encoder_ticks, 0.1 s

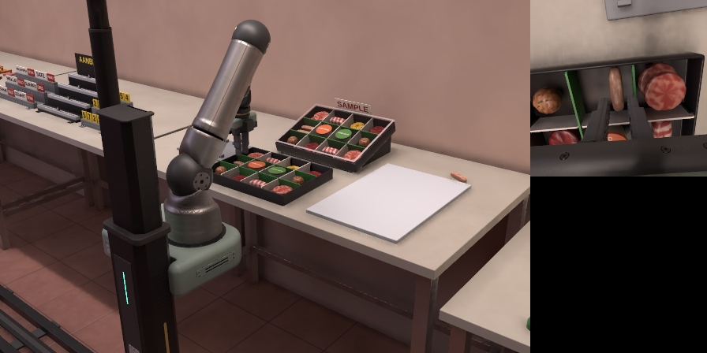R joints 7 34 49 108 -33 52 -35, 458 246 63, 1 0 -100, 100 4 1, 21. Torso joints 488. Base. Camera -831 -1109 762, 66 64 -39, 69 -72 -3
2127,2433,2604,3280,1677,2645,1652,21,488,0,0,2048

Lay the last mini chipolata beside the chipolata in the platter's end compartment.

2173,2396,2604,3266,1707,2671,1640,21,488,0,0,2048
